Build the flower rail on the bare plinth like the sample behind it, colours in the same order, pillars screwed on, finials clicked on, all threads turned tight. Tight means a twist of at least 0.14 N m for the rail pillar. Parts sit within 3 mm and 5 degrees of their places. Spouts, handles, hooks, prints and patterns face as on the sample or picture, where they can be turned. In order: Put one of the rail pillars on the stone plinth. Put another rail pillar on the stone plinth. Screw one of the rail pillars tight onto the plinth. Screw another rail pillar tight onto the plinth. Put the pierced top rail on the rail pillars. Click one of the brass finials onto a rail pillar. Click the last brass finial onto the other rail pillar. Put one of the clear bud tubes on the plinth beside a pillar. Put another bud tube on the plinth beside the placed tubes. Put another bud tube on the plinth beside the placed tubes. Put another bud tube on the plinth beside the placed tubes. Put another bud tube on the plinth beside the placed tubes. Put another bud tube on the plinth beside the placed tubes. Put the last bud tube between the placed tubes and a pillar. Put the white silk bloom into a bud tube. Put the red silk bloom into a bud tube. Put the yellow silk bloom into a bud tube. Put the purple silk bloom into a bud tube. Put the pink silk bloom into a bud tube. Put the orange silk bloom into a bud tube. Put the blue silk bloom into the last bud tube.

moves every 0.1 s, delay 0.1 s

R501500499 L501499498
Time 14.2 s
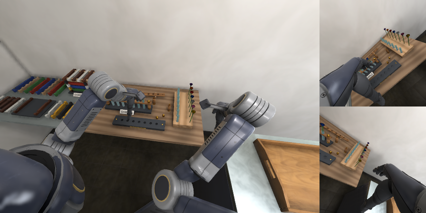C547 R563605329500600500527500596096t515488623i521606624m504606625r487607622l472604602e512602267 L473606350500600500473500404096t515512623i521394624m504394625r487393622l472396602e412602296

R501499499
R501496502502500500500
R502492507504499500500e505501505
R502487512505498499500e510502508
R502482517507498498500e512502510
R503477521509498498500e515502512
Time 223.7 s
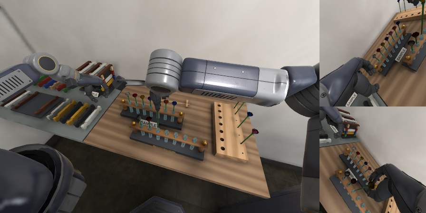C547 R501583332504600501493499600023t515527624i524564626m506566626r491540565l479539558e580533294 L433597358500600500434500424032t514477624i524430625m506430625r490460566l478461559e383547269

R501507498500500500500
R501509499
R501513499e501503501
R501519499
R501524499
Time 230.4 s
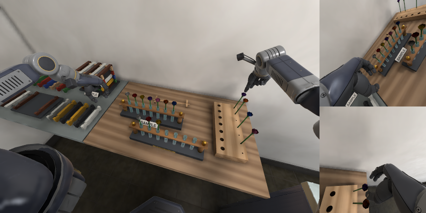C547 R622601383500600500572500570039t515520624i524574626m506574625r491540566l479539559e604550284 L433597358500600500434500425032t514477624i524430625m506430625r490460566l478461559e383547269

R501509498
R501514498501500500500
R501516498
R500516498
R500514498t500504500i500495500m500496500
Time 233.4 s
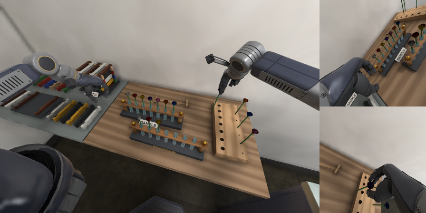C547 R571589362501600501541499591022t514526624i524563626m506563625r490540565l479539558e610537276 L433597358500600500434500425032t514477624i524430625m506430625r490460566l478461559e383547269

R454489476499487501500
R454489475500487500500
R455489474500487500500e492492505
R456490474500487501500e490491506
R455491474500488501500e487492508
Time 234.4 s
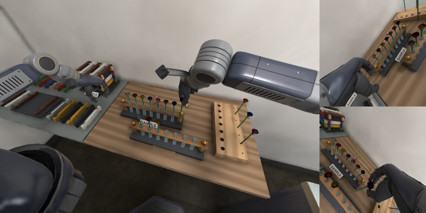C547 R524580337500600500500500600022t514526624i524563626m506563625r490540565l479539558e599534285 L433597358500600500434500425032t514477624i524430625m506430625r490460566l478461559e383547269

R475501483500496501500
R484503488500498501500
R493503493
R498501497500499500500
hold
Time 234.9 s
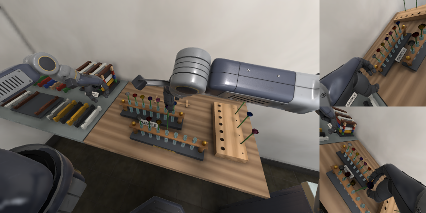C547 R511580329500600500494500600022t514526624i524563626m506563625r490540565l479539558e592534289 L433597358500600500434500425032t514477624i524430625m506430625r490460566l478461559e383547269

R501499499
hold
hold
R501501499
R502503500
R502505500e502500499
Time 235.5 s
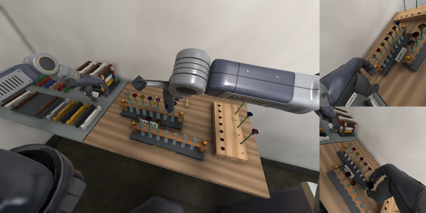C547 R512581329500600500493500600022t514526624i524563626m506563625r490540565l479539558e592534289 L433597358500600500434500424032t514477624i524430625m506430625r490460566l478461559e383547269

R502507499
R501507498
R501507498501500501500
R500509499
R501513499
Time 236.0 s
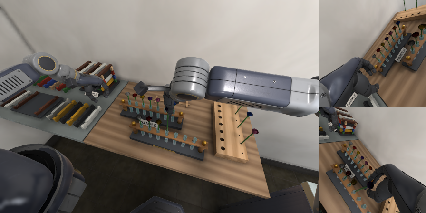C547 R512585329499600501493499600022t514526624i524563626m506563625r490540565l479539558e593535289 L433596358500600500434500424032t514477624i524430625m506430625r490460566l478461559e383547269

R501519499
R501524499e501511503
R502529499499500501500e501513503
R503530499e502516503
R503528500499500501500e504516502
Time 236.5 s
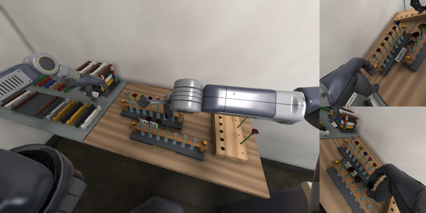C547 R512599329499600500493500600022t514526624i524563626m506563625r490540565l479539558e593542291 L433597358500600500434500424032t514477624i524430625m506430625r490460566l478461559e383547269

R502525500499500502500e503513501
R502519499e502511501
R501512499e501508501
R501507499
R501504499
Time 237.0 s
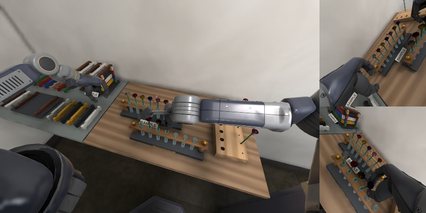C547 R513609330497600499493501600022t514526624i524563626m506563625r490540565l479539558e594547291 L433597358500600500434500425032t514477624i524430625m506430625r490460566l478461559e383547269

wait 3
Rt501501500i500499500
Rt500501500i500499500
Rt500498500i500502500m500502500
Rt500497500i500503500m500503500
Rt500496500i500504500m500505500
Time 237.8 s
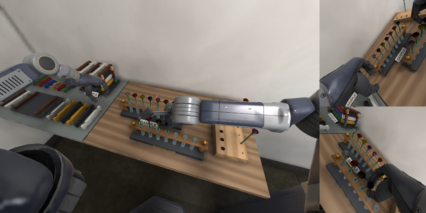C547 R513609330497600499493501600024t514525625i524564626m506564625r490540565l479539558e594547291 L433596358500600500434500424032t514477624i524430625m506430625r490460566l478461559e383547269

Rt500493500i500510500m500509500
Rt500495500i500509500m500509500r500500501l500500501
hold
Rt501500500
hold
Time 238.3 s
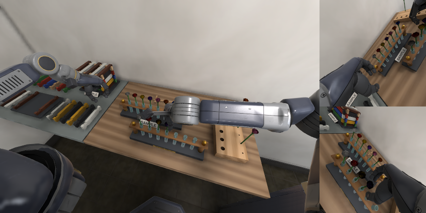C547 R513609330497600499493501600041t514518625i524574626m506574625r490540565l479539559e594547291 L433596358500600500434500425032t514477624i524430625m506430625r490460566l478461559e383547269

hold
hold
hold
R501498499
R501492499
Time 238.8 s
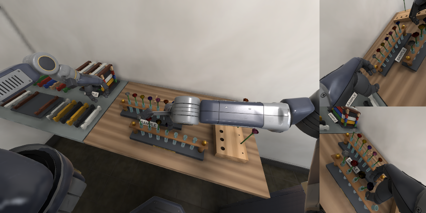C547 R513609330497600499493501600041t515519625i524575626m506575625r490540566l479539559e594547291 L433596358500600500434500424032t514477624i524430625m506430625r490460566l478461559e383547269

R500484499
R503480498
R509482498
R519488497e517492488
R531494496e526495481
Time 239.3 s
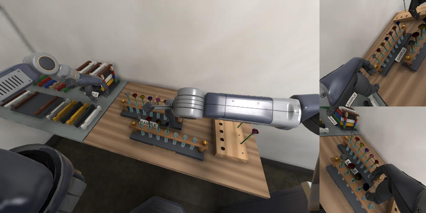C547 R515601329497600499493501600041t515519625i524575626m506575625r490540566l479539559e598543288 L433597358500600500434500425032t514477624i524430625m506430625r490460566l478461559e383547269

R542498496t500501500i499499500m500499500e535500473
R549501495e538503466
R553501494e539502459
R553500494500500499500
R552500494
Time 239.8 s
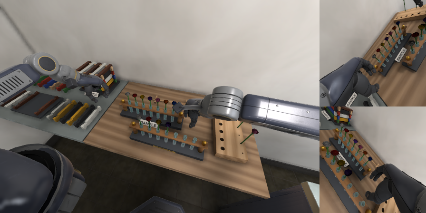C547 R540601328497600499493501600039t515520625i523574626m506574625r490540566l479539559e618544268 L433597358500600500434500425032t514477624i524430625m506430625r490460566l478461559e383547269

R552501494e526505454
R553501495501500499500e523505452
R553500495e518505453
R553500494
R553500495500500499500
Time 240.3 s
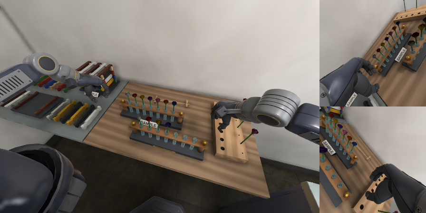C547 R568601325498600500493500600039t515520625i523574626m506574625r490540566l479539559e630548242 L433597358500600500434500424032t514477624i524430625m506430625r490460566l478461559e383547269

R552499495e507506461
R552499495
R550499495500500499500
R545500495
R536500496e500506485
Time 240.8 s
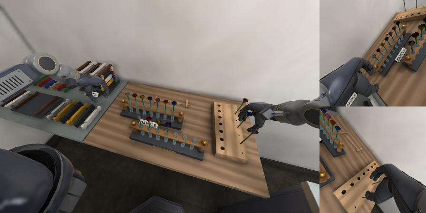C547 R594601323499600500493500600039t515520625i523574626m506574625r490540566l479539559e632552227 L433597358500600500434500425032t514477624i524430625m506430625r490460566l478461559e383547269

R526500497e500502489
R515500498
R506500499
hold
hold
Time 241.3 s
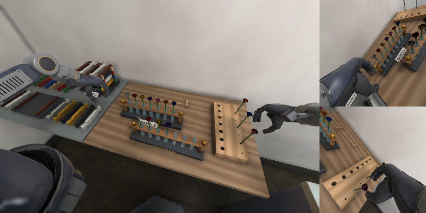C547 R606602323500600500493500600039t515520625i523574626m506574625r490540566l479539559e632554222 L433597358500600500434500425032t514477624i524430625m506430625r490460566l478461559e383547269

hold
hold
R499504499
R499508499
R499513499501500500500
R499517499
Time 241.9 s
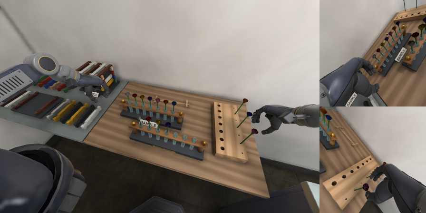C547 R606604323500600500493500600039t515520625i523574626m506574625r490540566l479539559e632555222 L433597358500600500434500425032t514477624i524430625m506430625r490460566l478461559e383547269

R500517499
R500514499t500504500i500495500m500496500
R500510499t500505500i500494500e500502501
R500507498t500505500i500494500m500495500
R500503499t500505500i500493500m500496501
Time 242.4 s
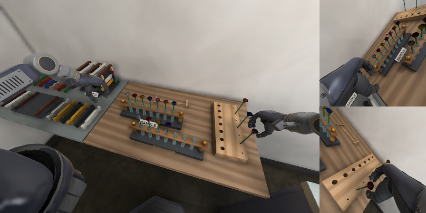C547 R606612322500600500493500600030t515524625i523568626m506570625r490540566l479539559e632559221 L433596358500600500434500425032t514477624i524430625m506430625r490460566l478461559e383547269

Rt500505500i500493500m500496501
Rt500505500i500493500m500495500
Rt500500499i500499499m500494499
Rt500499499m500496499
Rt500504499i500496499m500500499
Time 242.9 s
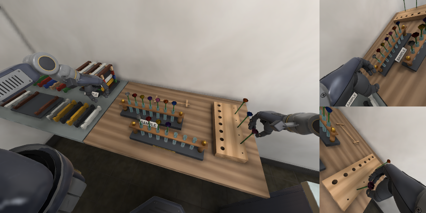C547 R606612323500600500493500600023t515526625i524563626m506564626r490540566l479539559e632559221 L433596358500600500434500424032t514477624i524430625m506430625r490460566l478461559e383547269

R500498499r500500499l500500499
R500490498
R500480498m500499500
R498475499
R495475499
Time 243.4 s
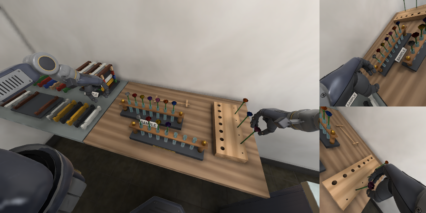C547 R605605322500600501493499600022t515526624i524562626m506565625r490540565l478539558e632556221 L433596358500600500434500424032t514477624i524430625m506430625r490460566l478461559e383547269

R485480500e500484506
R473485501
R462485502
R455484502
R452484503
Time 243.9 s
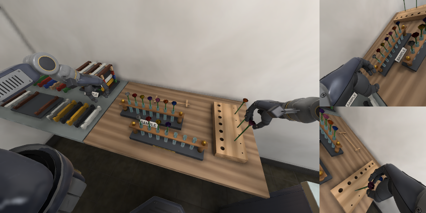C547 R592597323500600500493500600022t515527624i524562626m506565625r490540565l478539558e632550226 L433596358500600500434500424032t514477624i524430625m506430625r490460566l478461559e383547269

R451483503e495490536
R452482503e494501541
R452482503e491504545
R452483503e487502547
R451483502e482497548
